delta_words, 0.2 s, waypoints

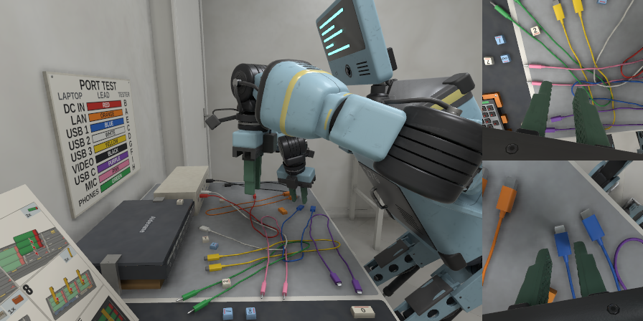R 187 356 851, 19 94 28, 83 -1 -55, 26. L 19 194 538, -4 100 1, 37 1 93, 25. Base. Camera 398, -1 25 97, 100 3 0

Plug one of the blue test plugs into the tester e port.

R right 4 down 20 away 4 tipaway 0 L right 0 B500500500
